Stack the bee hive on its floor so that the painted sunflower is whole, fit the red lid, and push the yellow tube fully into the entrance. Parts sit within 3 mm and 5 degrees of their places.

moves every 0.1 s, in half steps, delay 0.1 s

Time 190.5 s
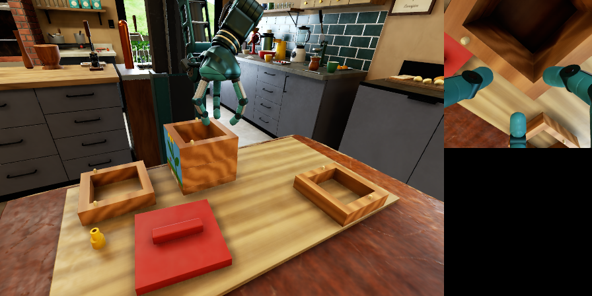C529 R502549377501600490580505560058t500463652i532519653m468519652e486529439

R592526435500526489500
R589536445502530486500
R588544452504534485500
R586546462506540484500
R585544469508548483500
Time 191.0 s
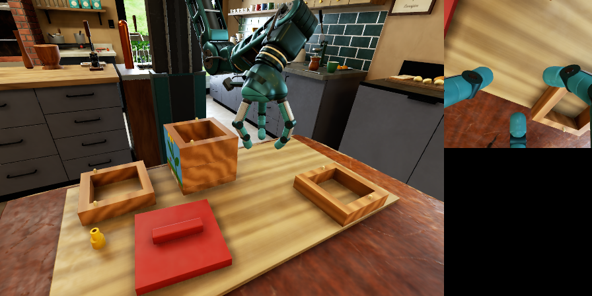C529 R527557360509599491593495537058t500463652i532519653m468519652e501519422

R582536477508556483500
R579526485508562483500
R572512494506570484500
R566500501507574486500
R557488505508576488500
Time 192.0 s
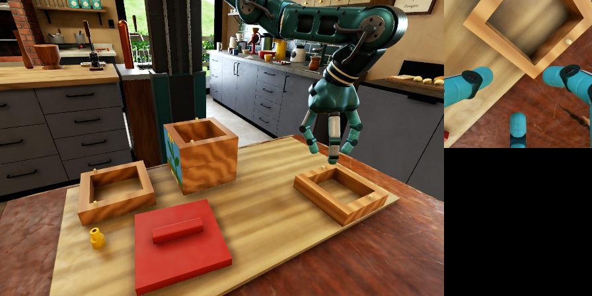C529 R564558357516598485558479421058t500463652i532519653m468519652e523484401

R530446517516578502500
R525444517519576503500
R521442517519574504500
R516444517520574506500
R514448516516574506500
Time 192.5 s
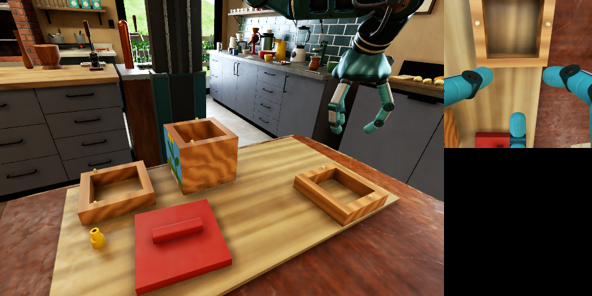C529 R572543362504600492490493401058t500463652i532519653m468519652e525478399

R512458512511570506500
R516474506505564502500
R520486500499554498500
R515494500499538498500
R509498500499524498500
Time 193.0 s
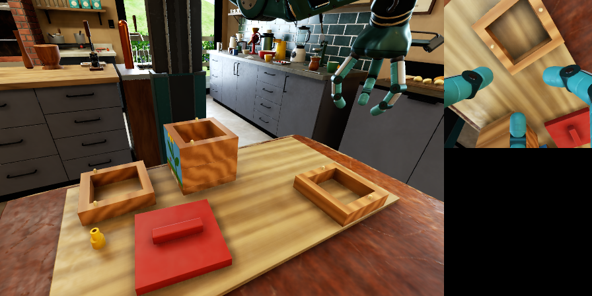C529 R576533365499600500434500425058t500463652i532519653m468519652e523485401

R504500500499512498500
hold
hold
hold
R500506500e502504499
R500518500e502514499
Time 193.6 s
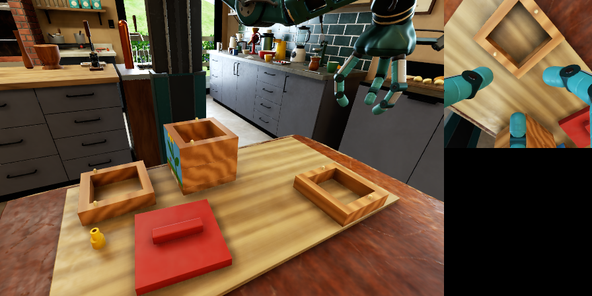C529 R578533365500600500426500433058t500463652i532519653m468519652e522488402

R500528500e500528500
R499538498e500536500
R499548498e500540500
R500546500e500540500
R500540500e500538500
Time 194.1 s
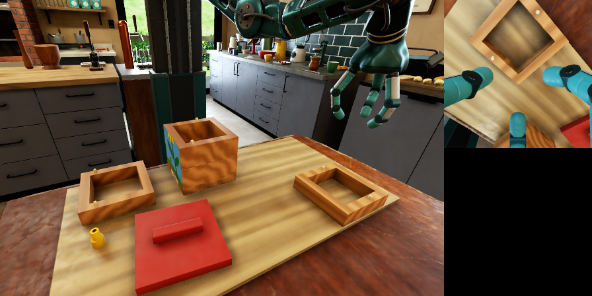C529 R578542365500600500426500433058t500463652i532519653m468519652e522495402

R500536500e500538500
R500534500e500538500
R500538500e500540500
R500540500e500540500
R500542500e500540500
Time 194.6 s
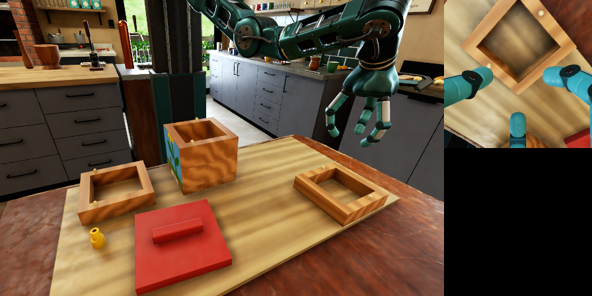C529 R578553365500600500426500433058t500463652i532519653m468519652e522506402

R500538500e500540500
R500540500e500540500
R500540500e500540500
R500538500e500540500
R500540500e500540500
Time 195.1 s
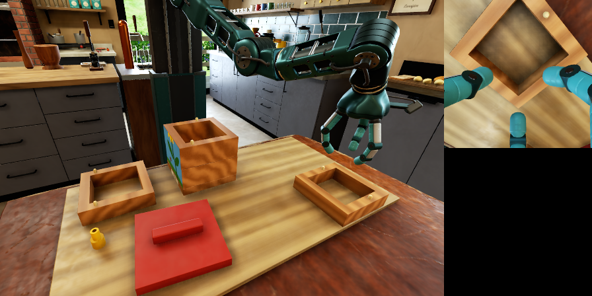C529 R578564365500600500426500433058t500463652i532519653m468519652e522517402

R500538500e500540500
R498540501e500540500
R500534500e500538500
R500526500e502536499
R500514500e502522499
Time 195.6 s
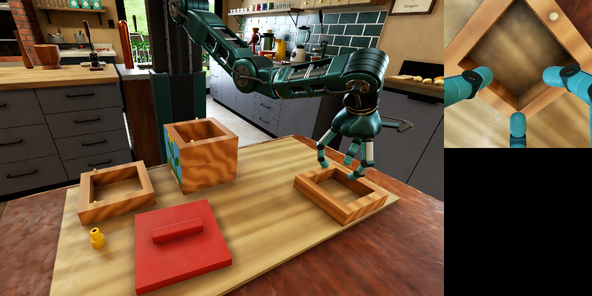C529 R578575365500600500426500433058t500463652i532519653m468519652e522528402

hold
hold
hold
hold
hold
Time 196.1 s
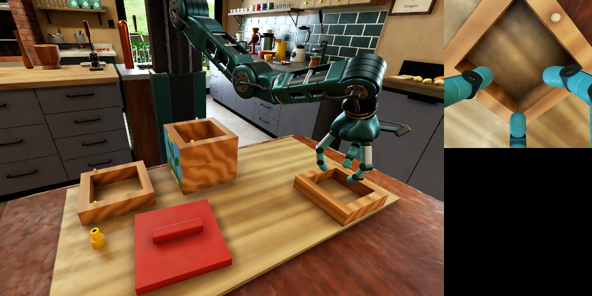C529 R578577365500600500426500433058t500463652i532519653m468519652e522531402

R500510500
R500520500
R498536501
R498548501t500497500i502501500m498501500
R499556498t500492500i507504500m493504500
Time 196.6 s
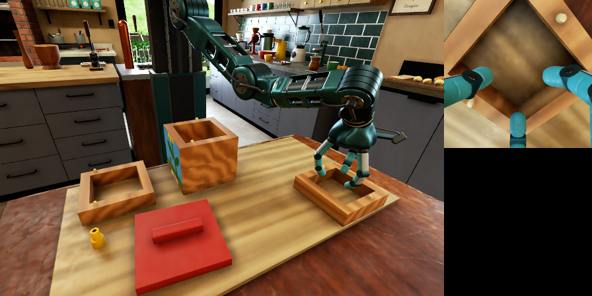C529 R577582365500600500426500433058t500463652i532519653m468519652e522532402

R501556497t500486500i512507500m488507500
R499542498t500483500i515509500m485509500
R500526500t500482500i516509500m484509500
R498518501t500482500i524514499m478513499
Rt500484500i528516498m474515498
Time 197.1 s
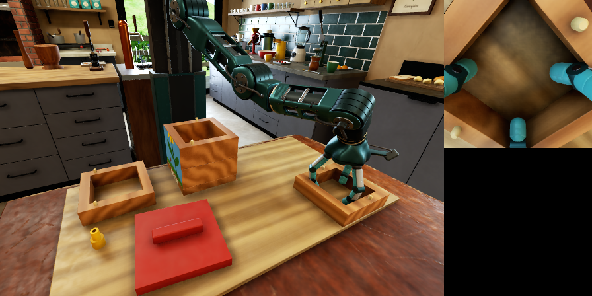C529 R578592364500600499426500433080t500446653i539522653m460523653e521532403

Rt500482499i531518496m470517497
R498520501t500479498i534520494m468519495
Rt500477497i537521492m465520493
Rt500474495i540523489m462522490
Rt500472494i542524487m460523488
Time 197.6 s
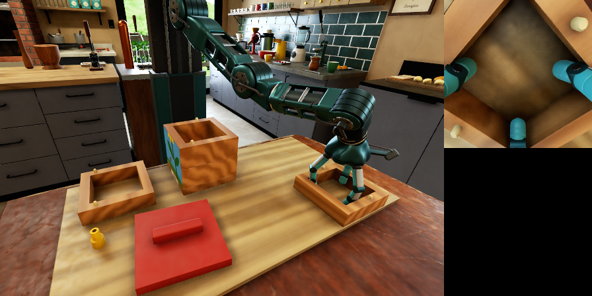C529 R578591364501600500426500433086t500445654i542524656m457525655e522531402

Rt500468493i545526484m457525486
Rt500466493i548528483m455526484
Rt500464492i550529481m452528482
Rt500463491i551529480m450529480
Rt500461490
Rt500460489m450529480
Rt500459488i551530479m449529479
Ri552530479
Rt500459489m449530479
hold
Ri553530479
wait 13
R498516501
R498508501e497496503
R498494501e496482502
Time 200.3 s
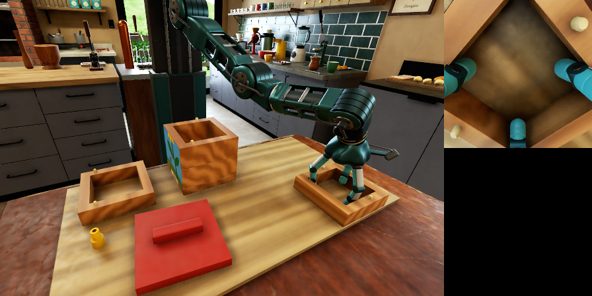C529 R578592364500600500426500433088t500445653i544525656m456525656e522531402

R498476501e498468501
R500456500e500458500
R501444502e501456502
R499440503e501456502
R498450501i549528478e500456500
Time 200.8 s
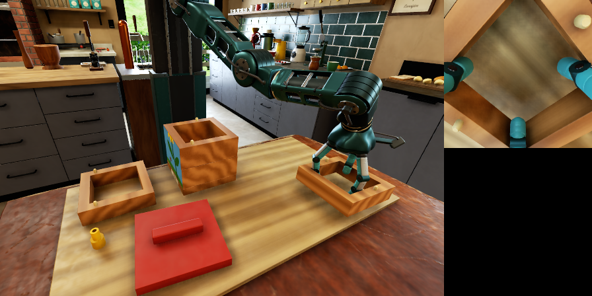C529 R578582365500600500426500433090t500442652i546527657m458524656e521523403

R500454500i548528478e500454500
R500456500e502454499
R500452500e502454499
R500452500i547527479e502454499
R500454500e502454499
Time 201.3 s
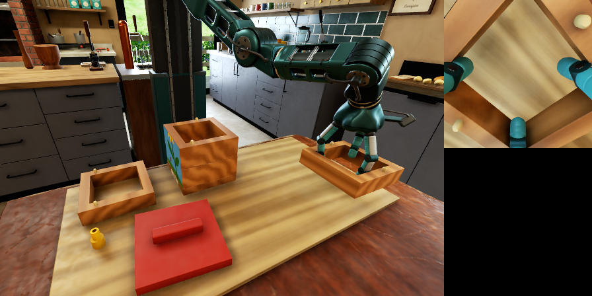C529 R577569365500600500426500433090t500442652i546527657m458524656e521511403

R500456500e500456500
R500456500e500458500
R500454500e500458500
R498456501e500458500
R498456501e500456500
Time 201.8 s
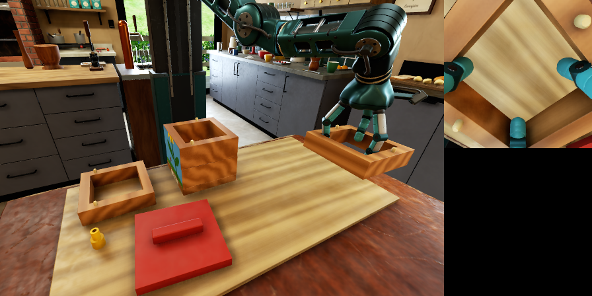C529 R578557365500600500426500433090t500442652i546526656m458524656e521498403

R498456501e500456500
R500454500i547527480e502454499
R500456500e502454499
R500460500e502456499
R500470500e502458499
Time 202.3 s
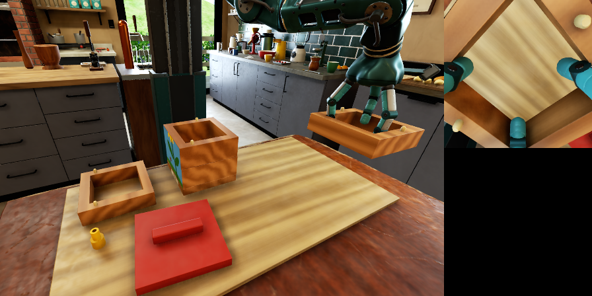C529 R577545365500600500426500433090t500442652i546526656m458524656e521486403

R500480500e502474499
Ri546527480e500492500
hold
hold
hold
hold
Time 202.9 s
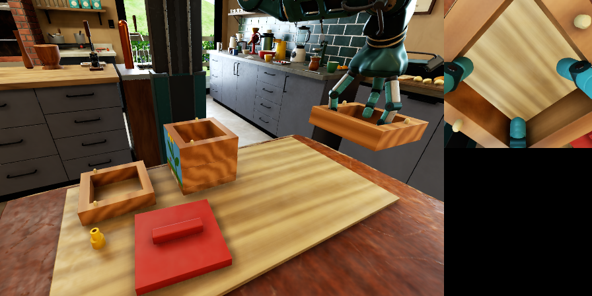C529 R578542365500600500426500433089t500442652i545526656m458524656e521480403

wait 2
R492498501500494500500
R484498503501484502500i547527480
R472502506503468503500
R461504506503454501500
R450512505503442501500
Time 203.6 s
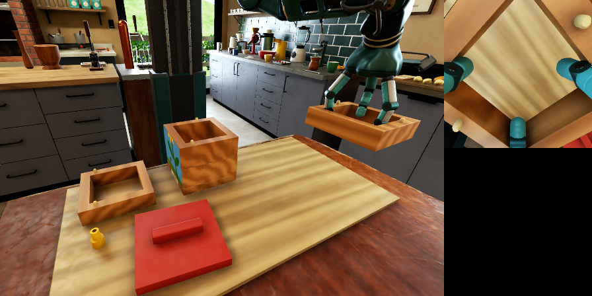C529 R574543365499600501435500424089t500442652i545526656m458524656e521479402

R445524505500432500500
R445536498497428497500
R445546494494430496500
R448552490491430495500i548528480
R449556488490430493500
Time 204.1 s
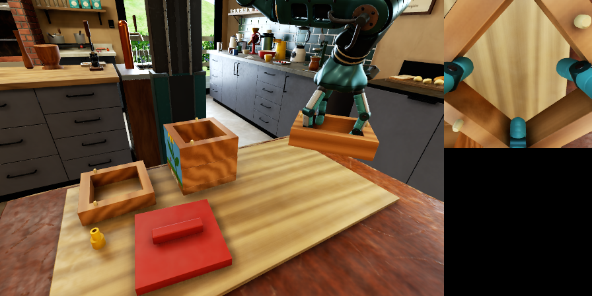C529 R560551365500600498492498400089t500442652i545526656m458524656e519479399

R447554484491428495500
R445550485491428495500
R447540484491428495500
R446530482490428498500
R450514476489428500500i548528479
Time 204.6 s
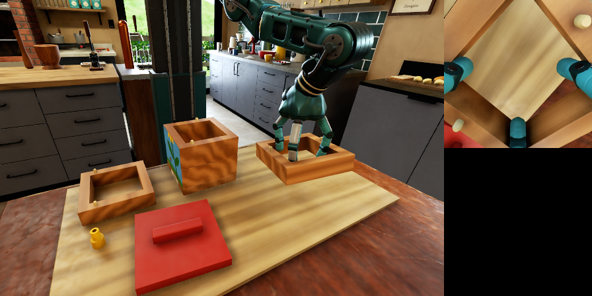C529 R545565361509599493557489418090t500442652i546526656m458524656e513487402

R454498470489428500500
R459472461486430504500
R460450459483432505500
R461430461479438507500
R458418470478444510500
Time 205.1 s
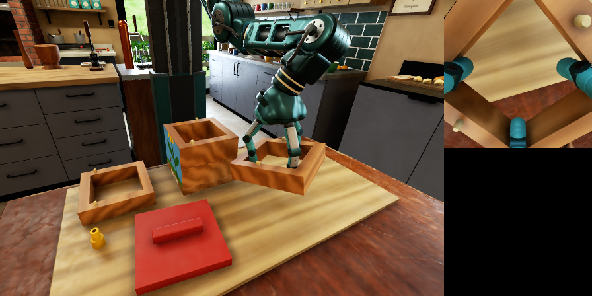C529 R533562351513599489595484474090t500442652i546526656m458524656e506498408

R451418493482448513500
R438432519487452515500
R428462549495460518500
R421492574504466518500
R422510589509468516500
